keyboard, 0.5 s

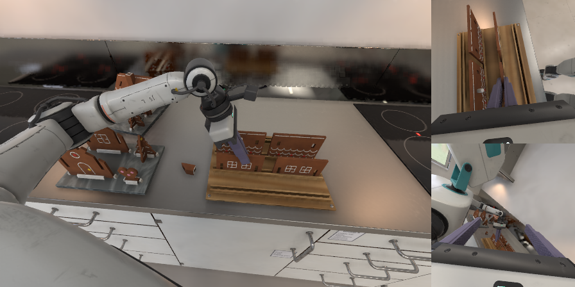R 286 41 -36, -68 7 73, 67 -35 66, 128. L 83 387 335, 44 90 -4, -9 0 -100, 7. Base. Head 25 44. Camera 455, 0 70 71, 100 0 0

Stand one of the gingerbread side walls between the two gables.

L> a8 r30 w1 q1
